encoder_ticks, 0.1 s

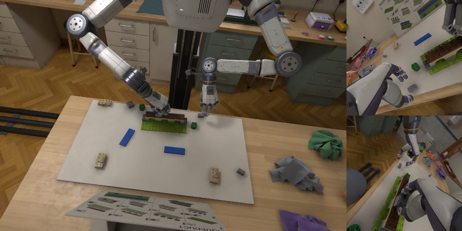R joints 43 47 -76 105 80 -47 -44, 405 -103 86, 0 1 -100, 1 100 1, 26, tips 16 24 124, 25 64 126, 6 66 125, -10 43 56, -22 42 51. L joints 51 36 -112 125 4 -93 116, 342 112 67, 0 0 -100, -98 -19 0, 45, tips 15 -14 125, 24 -74 126, 6 -74 125, -10 -40 67, -22 -39 59. Torso joints 856. Base. Camera 1040 -44 851, -63 1 -78, -9 99 9
2539,2588,1181,3244,2958,1511,1542,26,16,24,124,25,64,126,6,66,125,-10,43,56,-22,42,51,2630,2457,778,3465,2090,995,3369,45,15,-14,125,24,-74,126,6,-74,125,-10,-40,67,-22,-39,59,856,0,0,2048

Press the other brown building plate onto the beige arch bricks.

2538,2585,1180,3243,2952,1512,1547,11,20,54,114,21,46,120,5,54,121,-10,42,56,-21,41,51,2628,2457,777,3461,2087,999,3370,34,15,-23,125,24,-70,126,6,-71,125,-10,-40,66,-21,-39,58,856,0,0,2048
